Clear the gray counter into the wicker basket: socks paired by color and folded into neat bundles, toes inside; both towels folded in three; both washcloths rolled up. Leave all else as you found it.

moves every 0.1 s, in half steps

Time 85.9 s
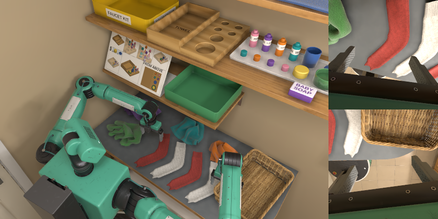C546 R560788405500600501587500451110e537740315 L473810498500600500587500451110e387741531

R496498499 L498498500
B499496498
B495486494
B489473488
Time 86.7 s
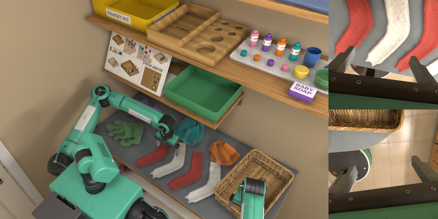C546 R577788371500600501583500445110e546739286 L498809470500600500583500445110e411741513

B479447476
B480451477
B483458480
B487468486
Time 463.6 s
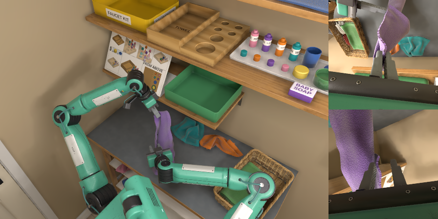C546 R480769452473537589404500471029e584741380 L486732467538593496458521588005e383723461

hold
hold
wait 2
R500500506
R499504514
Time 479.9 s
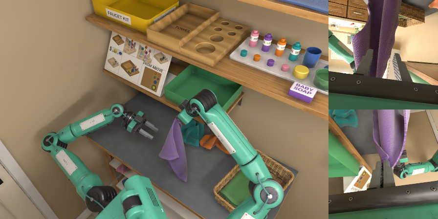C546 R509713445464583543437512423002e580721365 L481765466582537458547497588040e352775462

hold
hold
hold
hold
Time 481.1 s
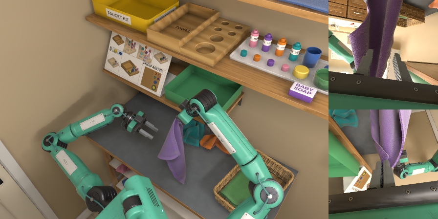C546 R509713445464583543437512423002e580721365 L481765466582537458547497588040e352775462

hold
hold
hold
R501498496502494499500
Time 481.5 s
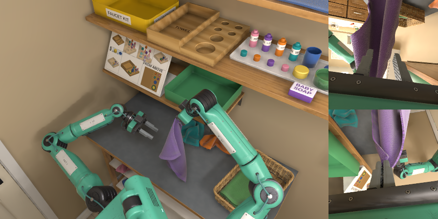C546 R509713445464583543437512423002e580721365 L481765466582537458547497588040e352775462

R501498494503490497500
R501498494503488497500
R501498494503484495500
R501500496504482493500
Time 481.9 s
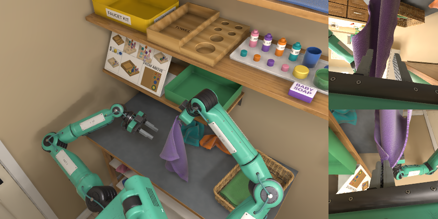C546 R509713444463583541445515418002e581722366 L481765466582537458547497588040e352775462

R499500496504482493500
R500498494504478493500
R502498492504476491500
R501500494506476491500
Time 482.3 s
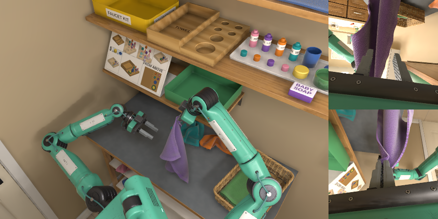C546 R510713444462584537460521411002e580723368 L481765466582537458547497588040e352775462

R501500494506476491500e496502507
R501500494504476491500
R500500492504474491500
R500500494506474491500
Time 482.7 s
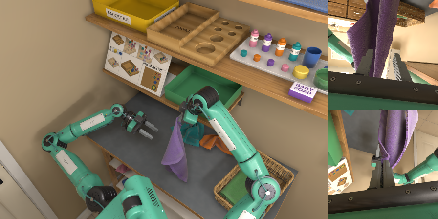C546 R510713443461586533479527406002e579724370 L481765466582537458547497588040e352775462

R501498494506474491500
R501500494506474491500
R502500492505476489500
R501500494505476489500
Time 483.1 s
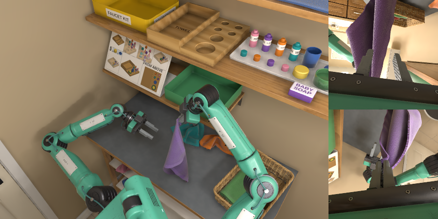C546 R510714443461587529499532405002e578725372 L481765466582537458547497588040e352775462

R501500494506474491500
R501500494506476491500
R504500493504476491500
R501500494504474491500
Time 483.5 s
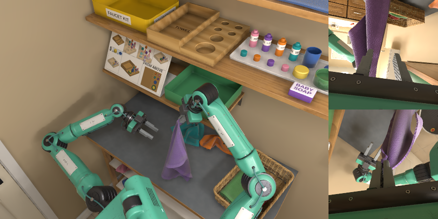C546 R510714442462589526519535408002e577726374 L481765466582537458547497588040e352775462

R501500494506474491500
R501500494506474493500
R502500492506474493500
R501500494506474493500e494494500
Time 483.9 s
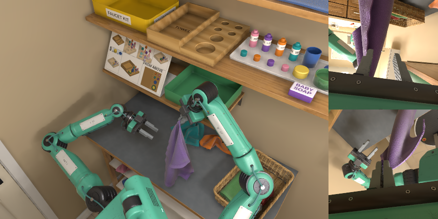C546 R511714442463590522539537416002e576727376 L481765466582537458547497588040e352775462

R500498494505474495500e494486492
R500498494505474495500
R501500494505474495500
R503502495505474495500e495496503
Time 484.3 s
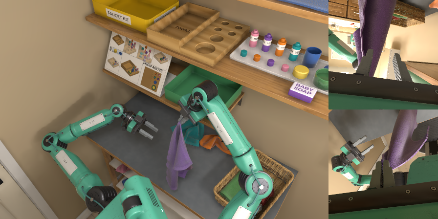C546 R511715441462591518556538427002e575725376 L481765466582537458547497588040e352775462

R501502494503474495500e496488493
R500500492505474495500
R502498492506474493500e492492498
R503500495506474493500e491488494
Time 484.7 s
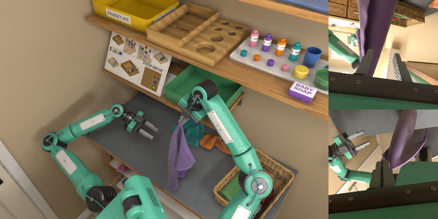C546 R511715441463592514571538441002e574723374 L481765466582537458547497588040e352775462

R501500494505474495500
R500500494505474495500
R501500494505474495500e491494502
R501502494503474495500e489486493
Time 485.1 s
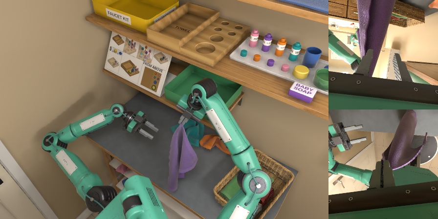C546 R511716440464593510583537458002e573722374 L481765466582537458547497588040e352775462

R501500494505474495500
R501500494506474493500e490492500
R503500495506476493500e491486496
R501500494505478495500
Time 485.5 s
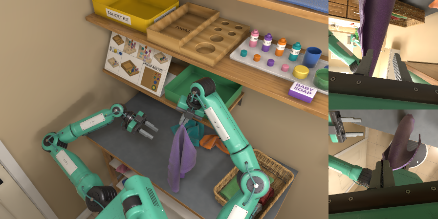C546 R511716440467594507591534476002e571719373 L481765466582537458547497588040e352775462

R501500494503478497500e490492498
R501500494503480497500
R501498494503484497500e491490496
R501500496503486497500
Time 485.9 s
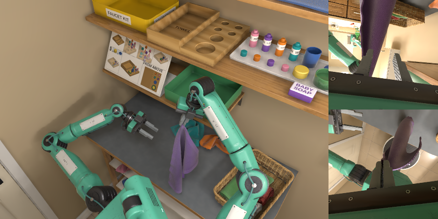C546 R511716440469595504594532491002e569717372 L481765466582537458547497588040e352775462

R501500496503488497500
hold
R501498496
hold
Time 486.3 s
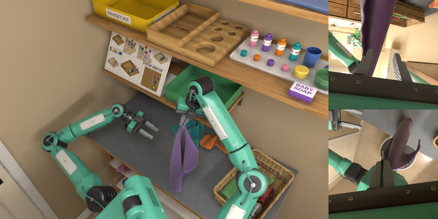C546 R512717440470595504595530496002e569717372 L481765466582537458547497588040e352775462

hold
hold
hold
hold
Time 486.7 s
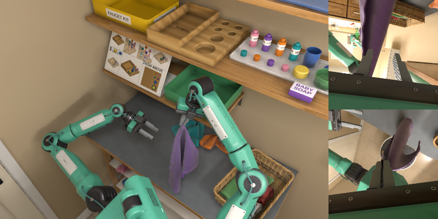C546 R512717440470595504595530496002e569717372 L481765466582537458547497588040e352775462

hold
hold
hold
hold
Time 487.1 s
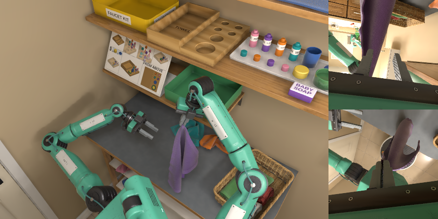C546 R512717440470595504595530496002e569717372 L481765466582537458547497588040e352775462

hold
hold
hold
hold
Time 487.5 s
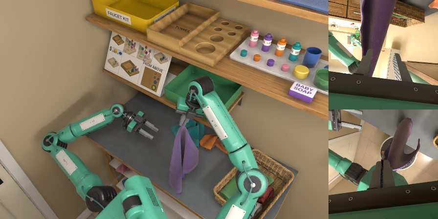C546 R512717440470595504595530496002e569717372 L481765466582537458547497588040e352775462

hold
hold
hold
hold
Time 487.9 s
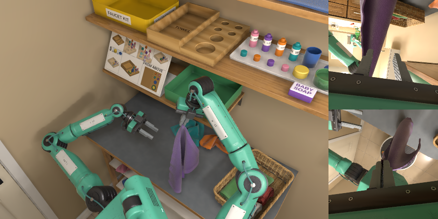C546 R512717440470595504595530496002e569717372 L481765466582537458547497588040e352775462

hold
hold
hold
hold
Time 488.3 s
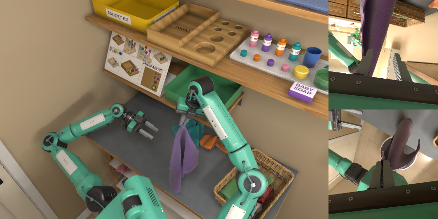C546 R512717440470595504595530496002e569717372 L481765466582537458547497588040e352775462

hold
hold
hold
hold
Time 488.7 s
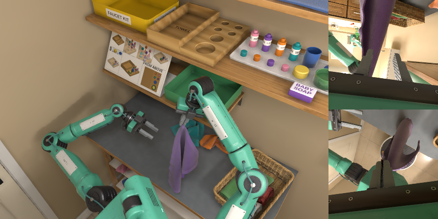C546 R512717440470595504595530496002e569717372 L481765466582537458547497588040e352775462

hold
hold
hold
hold
hold
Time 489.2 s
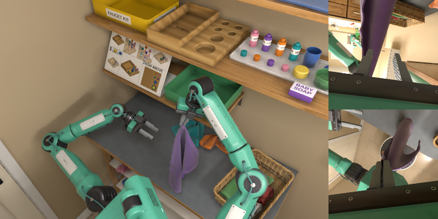C546 R512717440470595504595530496002e569717372 L481765466582537458547497588040e352775462

hold
hold
hold
R500498494502498500500
R494496490502494500500 L501500494500502500500
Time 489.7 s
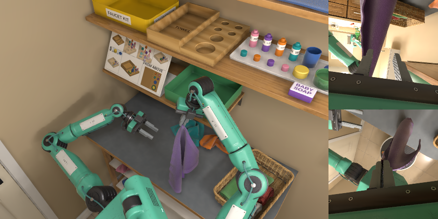C546 R511717439470595504595531497002e569717372 L481765466582537457547497588040e352775462

R489494487500490500500 L504500491502506500500
R482494483500486500500 L505502489501508502500
R476494480502482500500 L505502487501510502500
R473494477502480500500 L506502483501512502500
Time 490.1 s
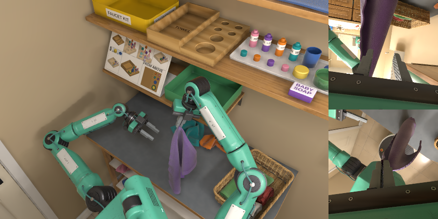C546 R507716436469595501595531508002e568717373 L482766464579539452553497585040e354774464

R471494476502478500500 L507504481501512502497
R471494476502478500500 L506504483501512502500e514482510
R471496474500476500500 L506504483503512503500
R474496473500476500500 L506504483503512503500
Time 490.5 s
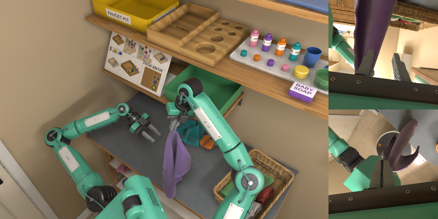C546 R501715431470595496592530525002e566717375 L484768461573541446561496579037e357770466

R473498475502478500500 L508504484501514502500
R471498476502478500500e488498505 L508504484501514502500
R473500475502478500500 L506504483501512502500
R472502472502476500500 L506504483501512502500
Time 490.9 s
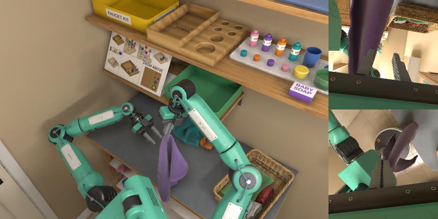C546 R494715427470595493586530540002e564717376 L485769458567543439568497573037e360768469

R472504470500476500500 L506504483503512503500
R474506473500478502500 L506504485503512503500
R473508475500478502500 L506504485501512504500
R477508478500476500500 L506504483501512504500
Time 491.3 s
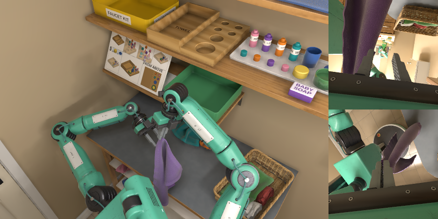C546 R489717422472595488578531555002e563718378 L486770455560546434575498566037e364766471

R481510479500476500500 L506504483503514503497
R484514482502480500500 L506504483503514503497
R489520487502482500500e500510508 L508504484501512502500
R492530490500482500500 L508504484501512502500
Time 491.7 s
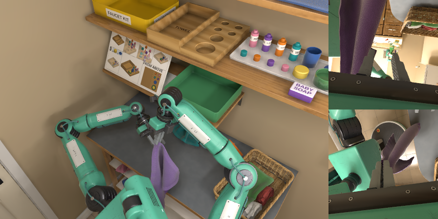C546 R485721419474595484568530566002e562720381 L488772452552548429581499558034e369764474

R494538492500484500500 L506504485501512502500
R494542492500486500500 L505504487501510502500
R496542493500486500500 L505504487501510502500
R498536493502488500500 L503502488501510502500
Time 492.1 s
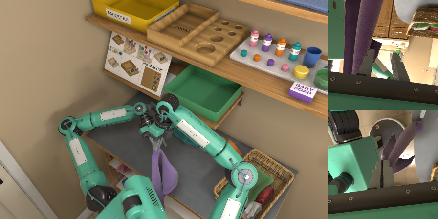C546 R484731418476595481561530573002e564726384 L489773449545549426586500551034e373762476

R499528496501490502500 L502500490
R501514496 L502500492502504500500
hold
L501498496500500500500
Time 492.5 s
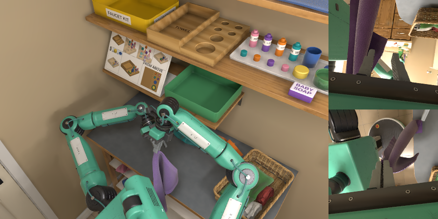C546 R484734418475595481558530575002e566729385 L489773449543550425587500549034e375761477

hold
hold
hold
hold
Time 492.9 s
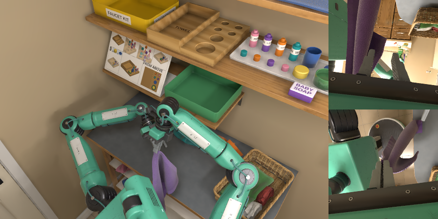C546 R484734418476595481558530575002e566729385 L489773449543550425587500549034e375761477

hold
hold
hold
hold
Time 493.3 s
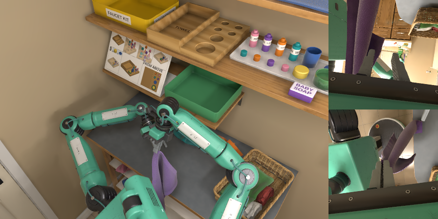C546 R484734418475595481558530575002e566729385 L489773449543550425587500549034e375761477

hold
hold
hold
hold
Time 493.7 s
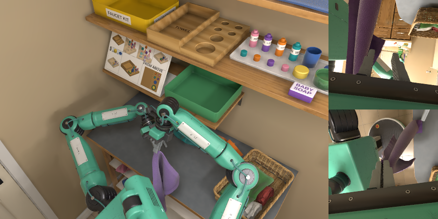C546 R484734418475595481558530575002e565729385 L489773449543550425587500550034e375761477

hold
hold
hold
hold
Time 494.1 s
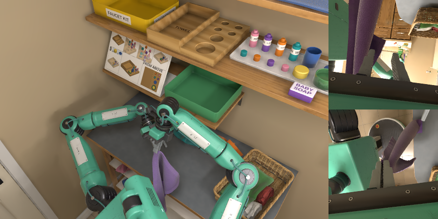C546 R484734418475595481558530575002e565729385 L489773449543550425587500550034e375761477

hold
hold
hold
hold
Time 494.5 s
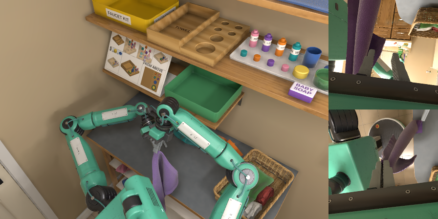C546 R484734418475595481558530575002e565729385 L489773449543550425587500550034e375761477

hold
hold
hold
hold
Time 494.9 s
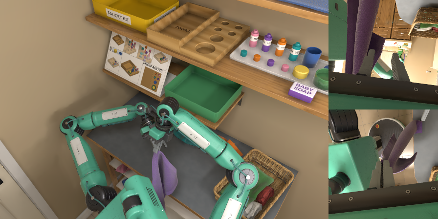C546 R484734418475595481558530575002e565729385 L489773449543550425587500549034e375761477

hold
hold
hold
hold
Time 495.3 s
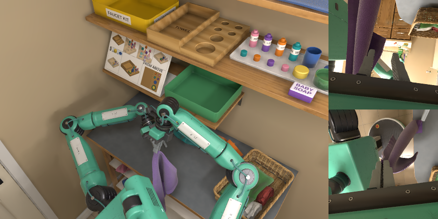C546 R484734418475595481558530575002e565729385 L489773449543550425587500549034e375761477

hold
hold
hold
hold
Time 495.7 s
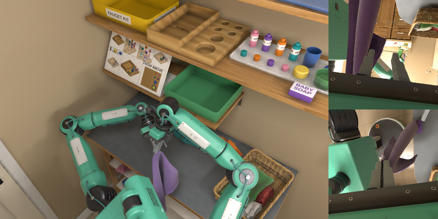C546 R484734418475595481558530575002e565729385 L489773449543550425587500549034e375761477

hold
hold
hold
hold
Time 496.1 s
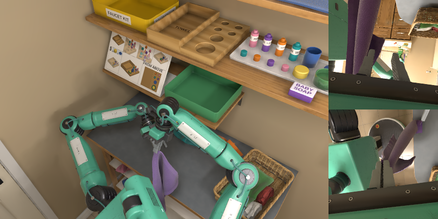C546 R484734418475595481558530575002e565729385 L489773449543550425587500549034e375761477

hold
hold
hold
hold
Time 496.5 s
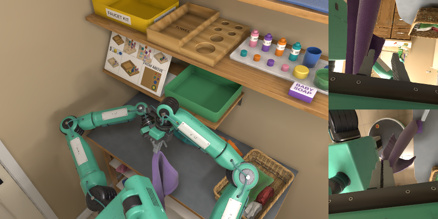C546 R484734418475595481558530575002e566729385 L489773449543550425587500549034e375761477

hold
hold
hold
hold
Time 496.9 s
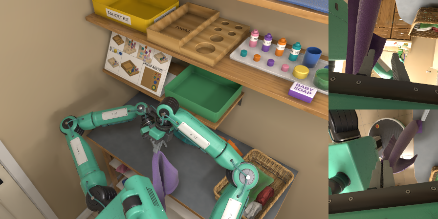C546 R484734418475595481558530575002e565729385 L489773449543550425587500549034e375761477

hold
hold
hold
hold
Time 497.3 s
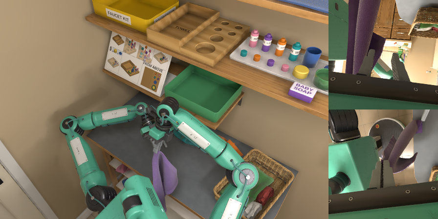C546 R484734418475595481558530575002e565729385 L489773449543550425587500549034e375761477

hold
hold
hold
hold
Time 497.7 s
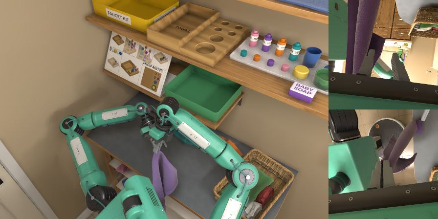C546 R484734418475595481558530575002e565729385 L489773449543550425587500549034e375761477

hold
hold
hold
hold
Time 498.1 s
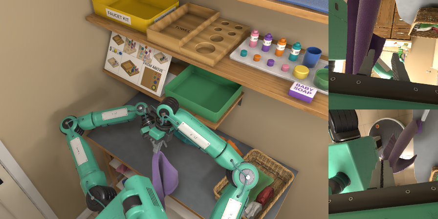C546 R484734418475595481558530575002e565729385 L489773449543550425587500549034e375761477

hold
hold
hold
hold
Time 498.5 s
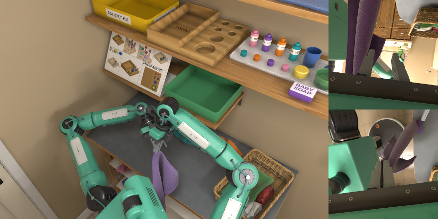C546 R484734418475595481558530575002e565729385 L489773449543550425587500549034e375761477

hold
hold
hold
hold
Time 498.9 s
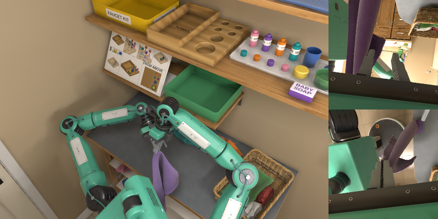C546 R484734418475595481558530575002e565729385 L489773449543550425587500549034e375761477

hold
hold
hold
hold
